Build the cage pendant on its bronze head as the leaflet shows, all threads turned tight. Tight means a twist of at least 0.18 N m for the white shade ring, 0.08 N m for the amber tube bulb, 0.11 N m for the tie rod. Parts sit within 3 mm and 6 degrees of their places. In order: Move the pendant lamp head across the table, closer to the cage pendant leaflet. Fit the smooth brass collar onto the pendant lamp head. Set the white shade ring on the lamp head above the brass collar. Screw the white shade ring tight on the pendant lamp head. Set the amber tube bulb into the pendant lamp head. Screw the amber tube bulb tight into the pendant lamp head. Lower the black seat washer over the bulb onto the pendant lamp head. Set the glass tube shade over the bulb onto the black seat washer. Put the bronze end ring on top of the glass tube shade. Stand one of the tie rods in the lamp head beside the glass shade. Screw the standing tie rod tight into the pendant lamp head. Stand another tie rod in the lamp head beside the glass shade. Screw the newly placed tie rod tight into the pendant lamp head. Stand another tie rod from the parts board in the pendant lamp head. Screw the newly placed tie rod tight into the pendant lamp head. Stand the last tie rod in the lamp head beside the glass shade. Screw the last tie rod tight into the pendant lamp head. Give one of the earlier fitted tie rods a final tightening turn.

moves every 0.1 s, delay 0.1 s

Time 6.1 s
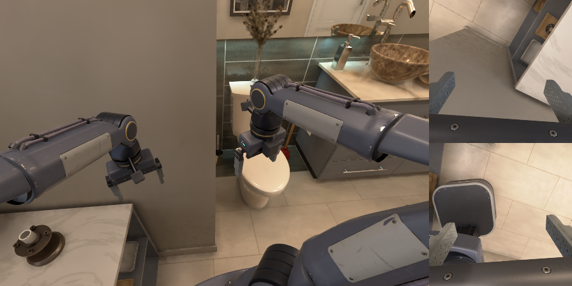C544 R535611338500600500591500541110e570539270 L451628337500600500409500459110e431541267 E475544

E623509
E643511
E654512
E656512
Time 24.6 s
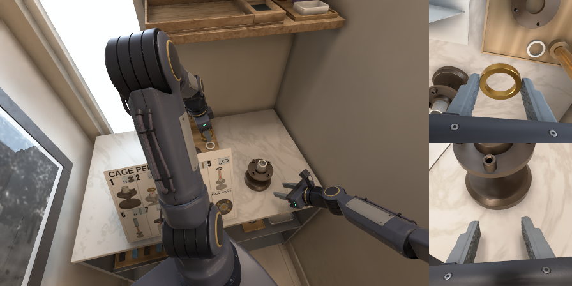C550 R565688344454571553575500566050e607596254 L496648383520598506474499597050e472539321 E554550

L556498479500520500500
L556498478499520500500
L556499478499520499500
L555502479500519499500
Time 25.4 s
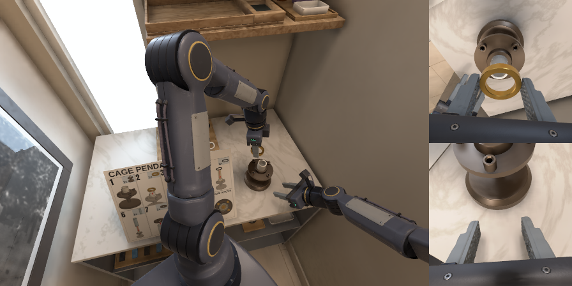C550 R565688344454571553575500566050e606595254 L544654364519598492534501594050e488546334 E554550

L507528496501503499500
L501515498
L499504499
hold
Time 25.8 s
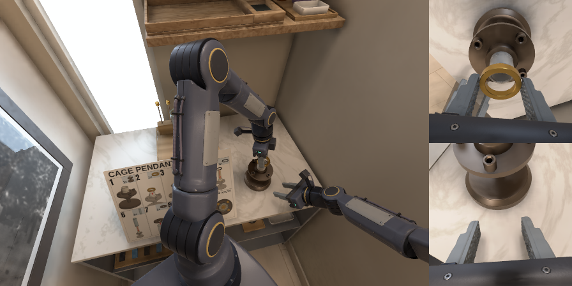C550 R565688344454571553575500566050e606595254 L548664363519598492539500592050e492549338 E554550

hold
L500503500
L500507500
L499509500
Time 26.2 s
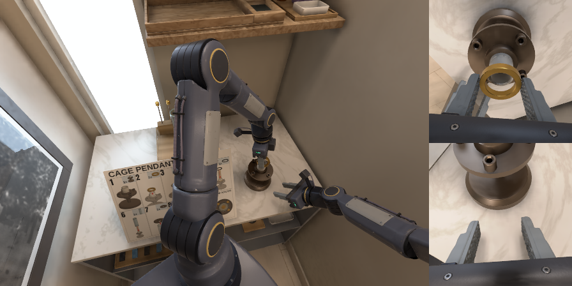C550 R565688344454571553575500566050e606595254 L548666363520598492538500592050e492550339 E554550

L499510499
L499513499
L500514499
L500513499
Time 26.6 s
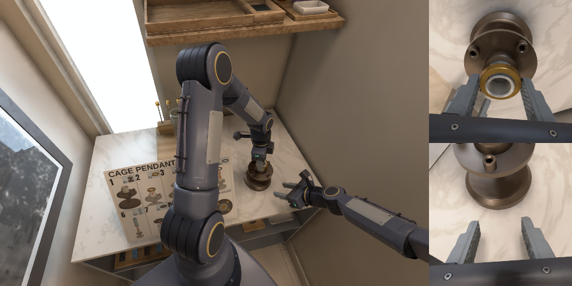C550 R565688344454571553575500566050e606595254 L548671363519598492538500592050e494552341 E554550

L500510499
hold
L499500499
hold
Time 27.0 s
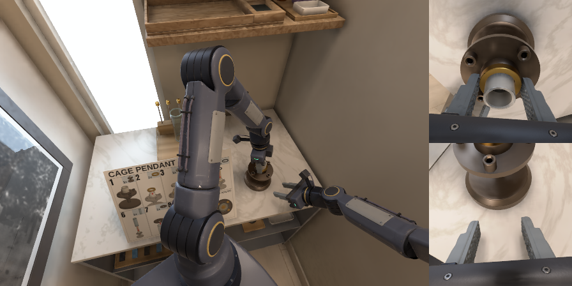C550 R565688344454571553575500566050e606595254 L548675363520598492538500592050e495555343 E554550

L500499499500500501500
hold
hold
L499499499500500500510
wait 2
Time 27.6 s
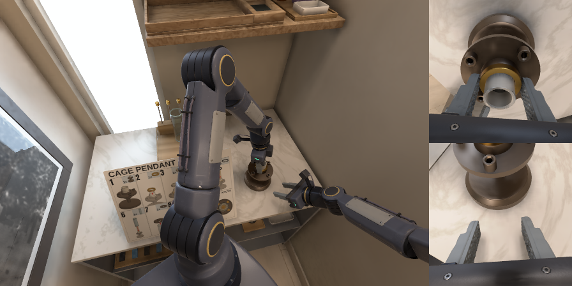C550 R565688344454571553575500566050e606595254 L548675363519598492538500592050e496555343 E554550

hold
hold
hold
L500498498
L500489498
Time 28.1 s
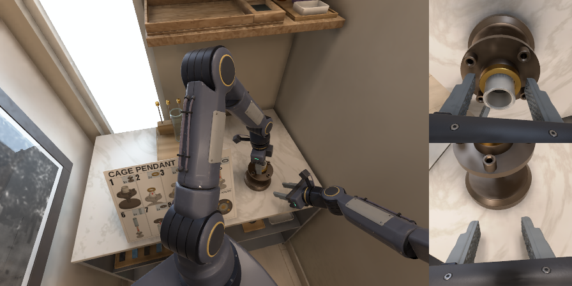C550 R565688344454571553575500566050e606595254 L548675363519598492538500592060e496555343 E554550

L500479499
L499468501501500499500
L496464506503499499500
L486471518508498500500
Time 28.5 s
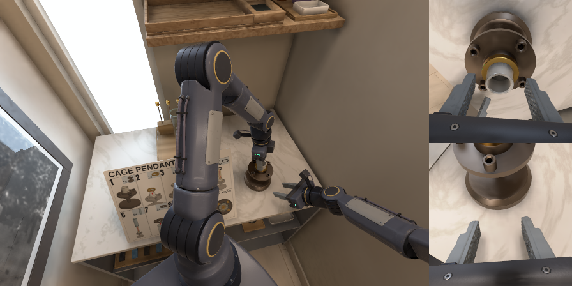C550 R565688344454571553575500566050e606595254 L548667364519598493538499592060e492550339 E554550

L477483530513497501497
L471499537515497505500
L468514538514497509500
L469521537510497513500
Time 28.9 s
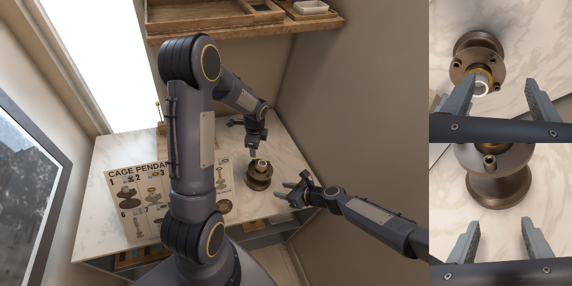C550 R565688344454571553575500566050e607595254 L539659376517598509535485592060e488545334 E554550

L468523535506497515500
L467523533502497516500
L464524532498497515500
L461524530494497512500
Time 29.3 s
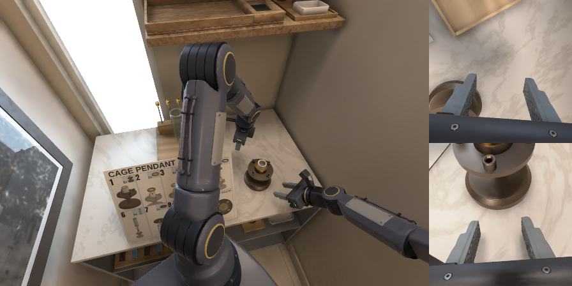C550 R565688344454571553575500566050e606595254 L525669392496598519535484592057e497552340 E554550

L459523526492498509500
L457522523494499506500
L457521520496499503500
L465515514498499501500
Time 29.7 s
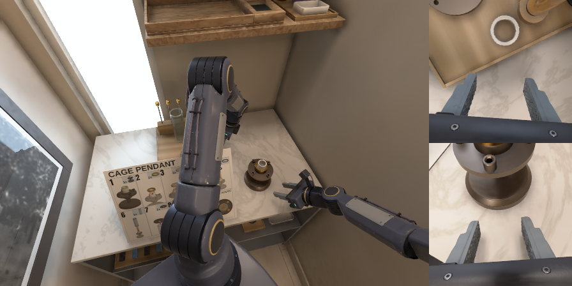C550 R565688343454571553575500566050e606595254 L508680404481598509533498594057e496564351 E554550

L476509508
L488503503
hold
hold
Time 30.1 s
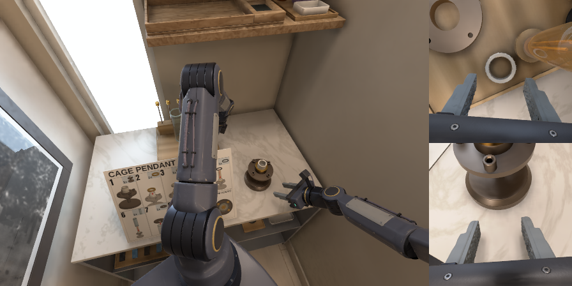C550 R565688343454571553575500566050e607595254 L497685409481598507532500595057e492569355 E554550

L500499498
L499501499
L499507499
L498515500
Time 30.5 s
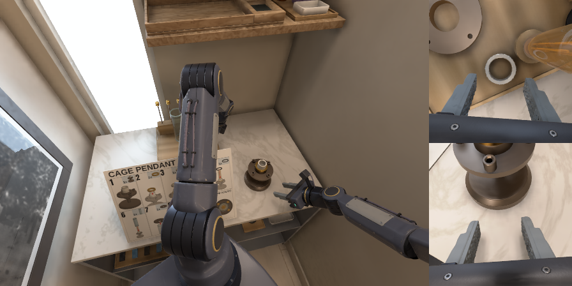C550 R565688344454571553575500566050e606595254 L497686410480598507532500595057e491569355 E554550

L496521501
L495523501
L495519500
L497513499500500500500
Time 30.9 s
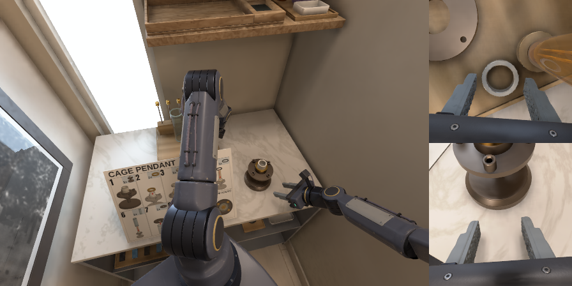C550 R565688343454571553575500566050e606595254 L495695410480598507532500595057e492576358 E554550

L498506499
hold
L500499499
hold
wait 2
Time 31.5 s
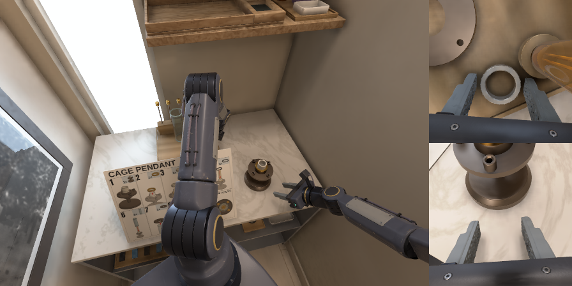C550 R565688343454571553575500566050e606595254 L494698410480598507532500595057e492578360 E554550

L501498499
L501498499500500500496
hold
hold
hold
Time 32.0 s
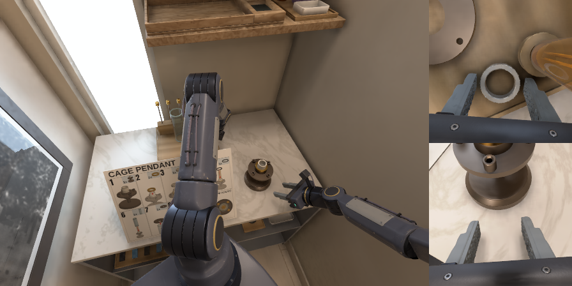C550 R565688344454571553575500566050e606595254 L495698410480598506532500595054e492578360 E554550

L500499499500500500496
hold
L500499499500500500496
hold
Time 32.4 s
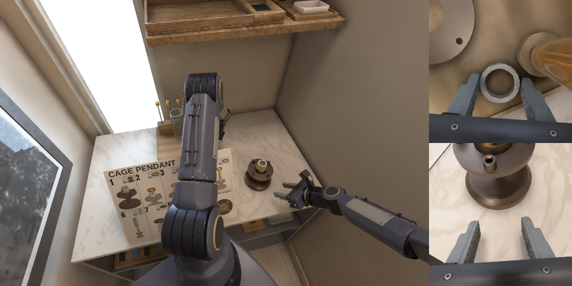C550 R565688343454571553575500566050e606595254 L495698410480598506532500595047e492579360 E554550

L500499499500500500496
hold
L500497499
L500488498
L504479495501501500500
L516471486501503500500
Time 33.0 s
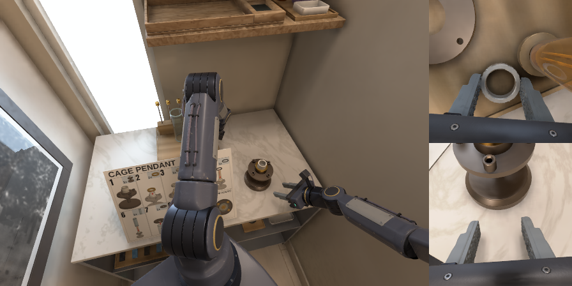C550 R565688343454571553575500566050e606595254 L495695410480598506533500595047e492575358 E554550

L527470475500505500500
L535471469500506501500
L538474466500507501500
L539475465499507500500
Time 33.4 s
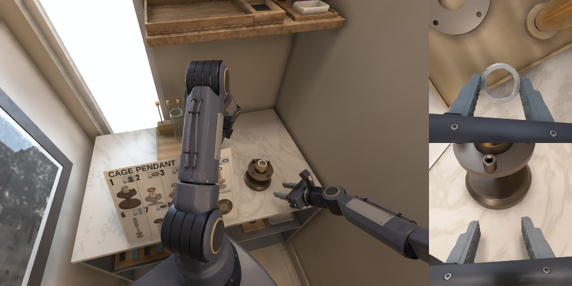C550 R565688344454571553575500566050e607595254 L505684401481598509539500592047e496565352 E554550

L539476465499506500500
L540476464500507500500
L540477464500507500500
L539477465499506500500
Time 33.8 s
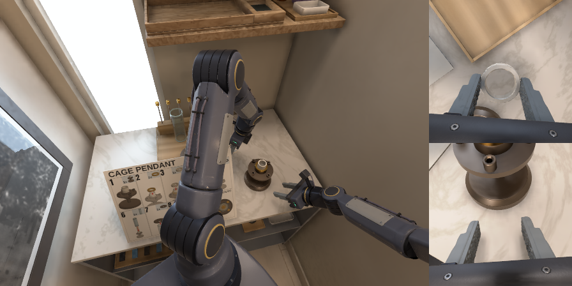C550 R565688344454571553575500566050e606595254 L524672384481598511550500587047e503553340 E554550

L540477465499507500500
L539480465500507500500
L536484467500506500500
L527495476500504500500
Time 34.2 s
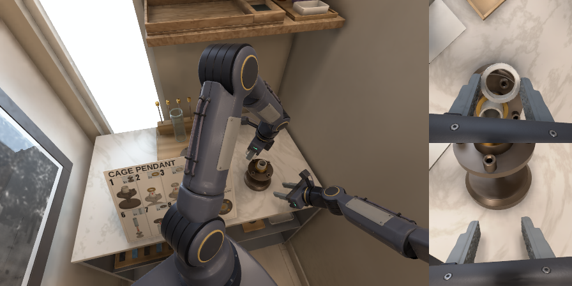C550 R565688344454571553575500566050e606595254 L539664371482598512557500582047e506549334 E554550

L517505485500503500500
L508506493
L502501497
hold
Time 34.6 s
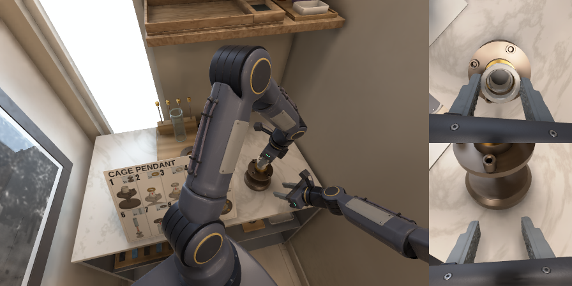C550 R565688344454571553575500566050e606595254 L548664363483598513561500579047e510549332 E554550

hold
R493500506 L500504499
R486502514 L500508499500500499500
R480504519 L499510499
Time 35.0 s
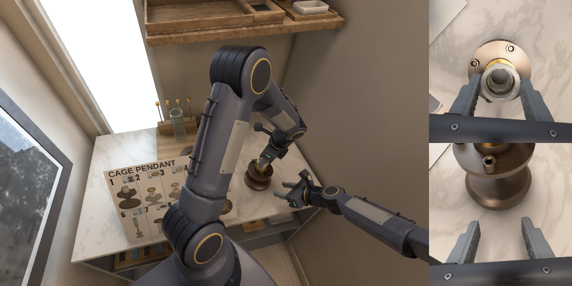C550 R563688346453571553575500566050e604596257 L548666363483598513561500579047e511550333 E554550

R478504521 L499509499
R480504520 L499508498
R483506517 L500507498
R489507510 L500504499
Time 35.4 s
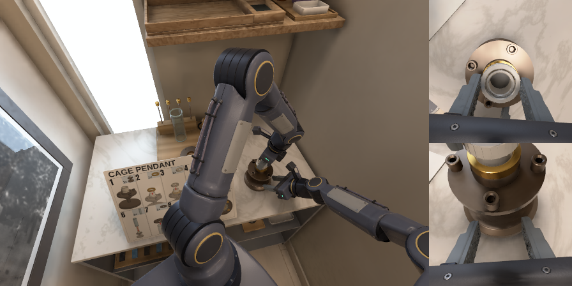C550 R556690354453571553575500566050e598599264 L548670363484598513561500579047e513551334 E554550

R494508505
R498510502
R499510500
R500507499500500500500
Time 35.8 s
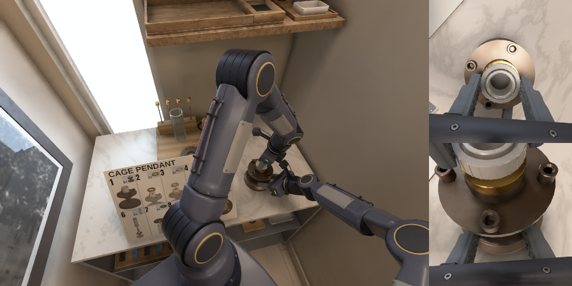C550 R553694358453571553575500566050e595604267 L548670363484598513561500579047e513552334 E554550

hold
hold
L500501499499500500511
hold
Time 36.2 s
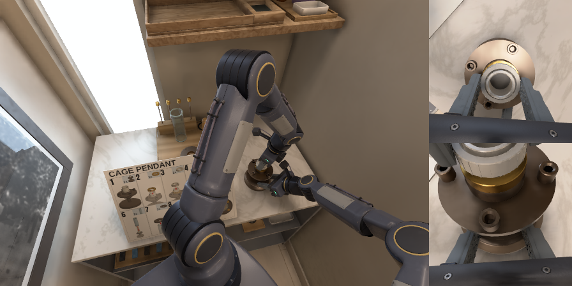C550 R553694358453570553575500566050e595604267 L548671364484598513561500579047e514552335 E554550

hold
hold
L500497500501500497500
L501495500501500492500
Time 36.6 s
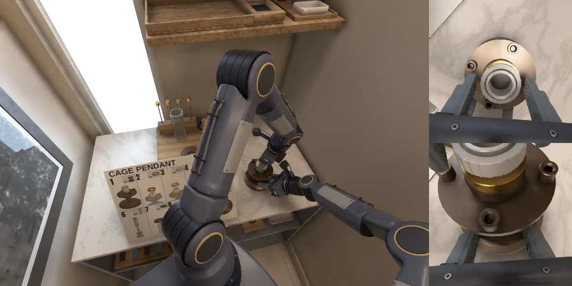C550 R553694358453570554575500566050e595604267 L548671364484598512561500579058e514552335 E554550

L500494500498495488500
L499495500493484487500
L499497499491471490500
L500498499494458494500
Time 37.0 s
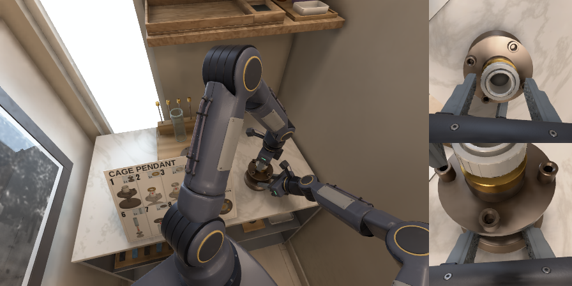C550 R553694358453570554575500566050e595604267 L548669364497600507552495585058e506550336 E554550

L500499499497449498500
L500499499498445500500
L500499499499444500500
L500499499499442500500
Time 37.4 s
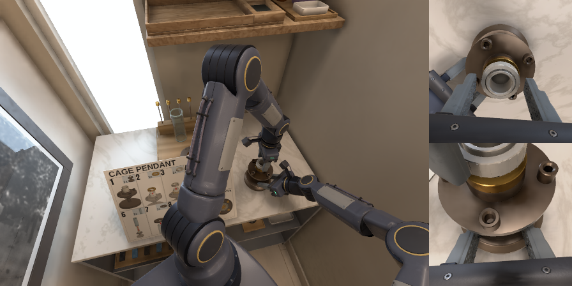C550 R553694358453570553575500566050e595604267 L548669364500600500482500598058e508549335 E554550

L499499499499444500500e517497488
L499499500500444500500
L500499499500443500500
L499500499500443500500
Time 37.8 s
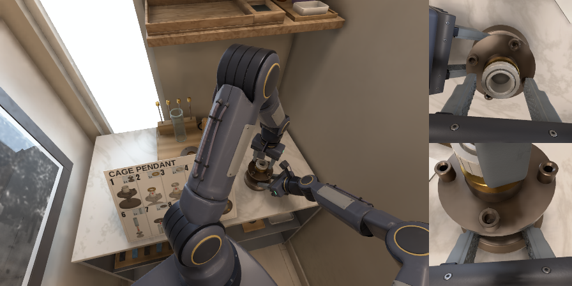C550 R553694358453570553575500566050e595604267 L548669364500600500408500539058e516548328 E554550

L499500500500443500500
L500499500499443500500
L500499499499443500500
L500500499500442500500
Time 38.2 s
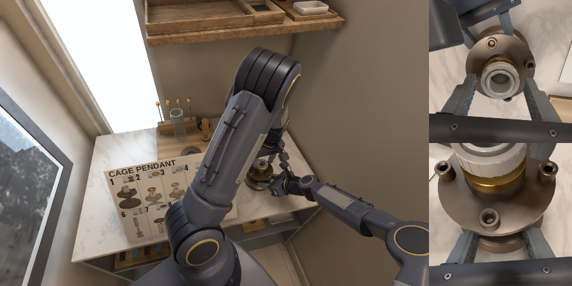C550 R553694358453570553575500566050e595604267 L548669364500600500411500455058e524548322 E554550

L500500499500442501500
L499500499500443500500
L499500500500445500500
L499500500500448500500
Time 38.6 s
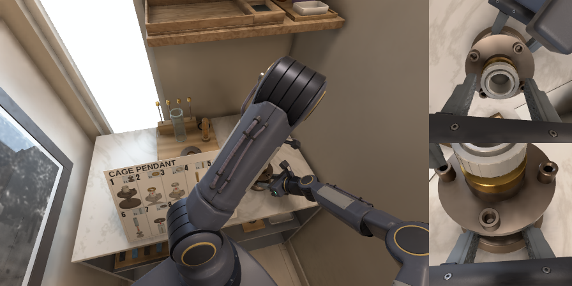C550 R553694358453570554575500566050e595604267 L548669364500600500467500406058e530549317 E554550

L500500500500457500500
L500500499500469500500
L500500499500478500500
L499500500500482500500
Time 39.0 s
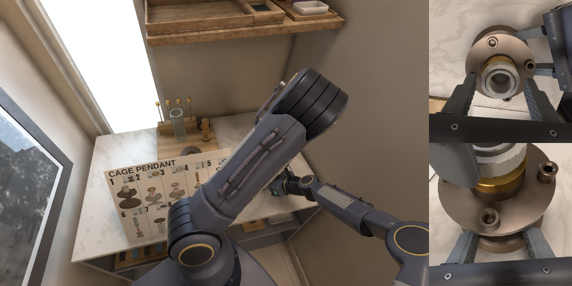C550 R553694358453570554575500566050e595604267 L548669363500600500535499406058e537552312 E554550

L499500500500483500500
L500500499500484500500
L500500499500483500500
L500500499500483500500
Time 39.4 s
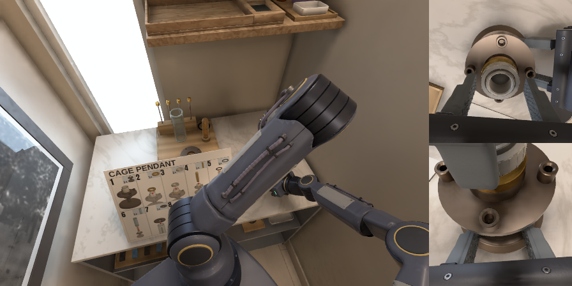C550 R553694358453570553575500566050e595604267 L548669364500600500556499417058e539553311 E554550

L499501500500484501500
L499505500500487500500
L500505500500491500500
hold
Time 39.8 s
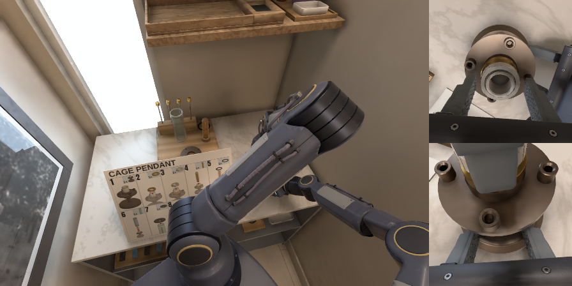C550 R553694358453570553575500566050e595604267 L548671364500600500575499433058e543556309 E554550

hold
L499500499
hold
L500500500500500500497
hold
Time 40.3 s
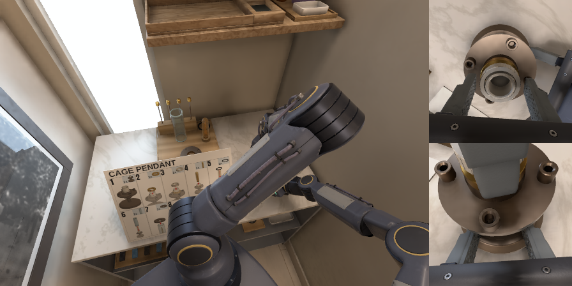C550 R553694358453570553575500566050e595604267 L548671364500600500576500435058e543556309 E554550

hold
L499499500501501500497
hold
L499500500500500500497
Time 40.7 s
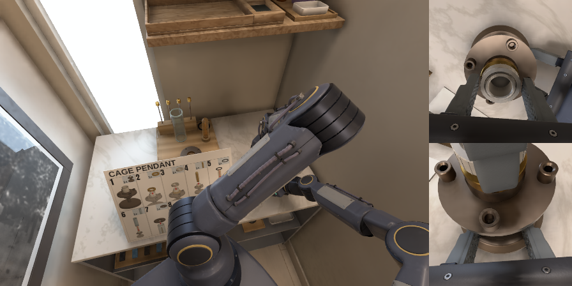C550 R553694358453570553575500566050e595604267 L548671364500600500575500434052e543556309 E554550

hold
L500500499500500500497
L500499499
L499499500500500500497
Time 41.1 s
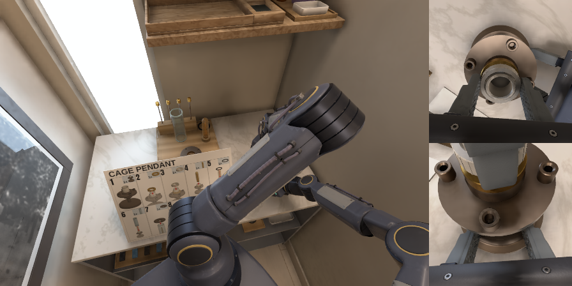C550 R553694358453570553575500566050e595604267 L548671364500600500575500434047e543556309 E554550

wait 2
L500499500500513500500
L499499500500537500500
L499499499500554500500
L499499499500557500500
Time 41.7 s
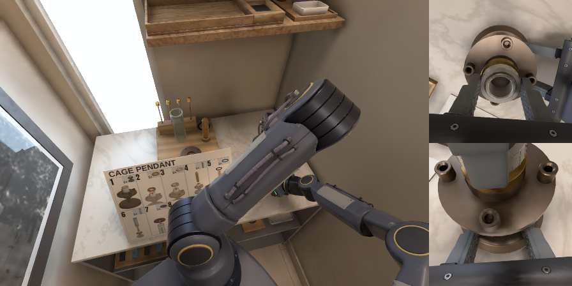C550 R553694358453570554575500566050e595604267 L548671364500600500556500417047e540555311 E554550

L499499499500559500500
L499499499500559500500
L499499499500558500500
L500499499500558500500
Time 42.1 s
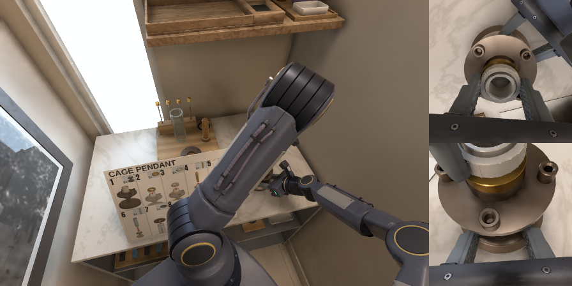C550 R553694358453570553575500566050e595604267 L548671364500600500462500407047e530550319 E554550

L500499499500560500500
L499499499500559500500
L499499499500558500500
L499499499499557500500
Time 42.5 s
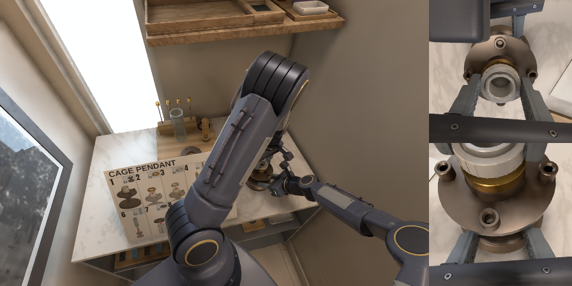C550 R553694358453570553575500566050e595604267 L548671364500600501407500463047e523549324 E554550

L499499499499558500500
L499499499500560500500
L499499499500557500500
L499499499500557500500
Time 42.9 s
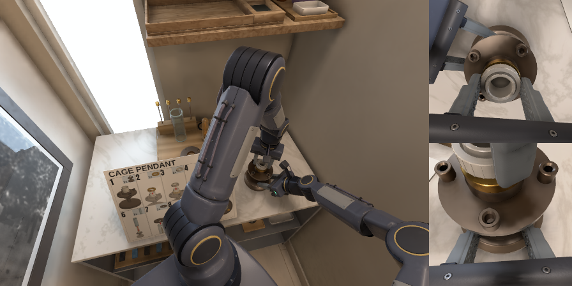C550 R553694358453570553575500566050e595604267 L548672364500600500418500558047e514550332 E554550

L499499499500558500500
L499499499500559500500
L499499499500559500500
L499499499500560500500
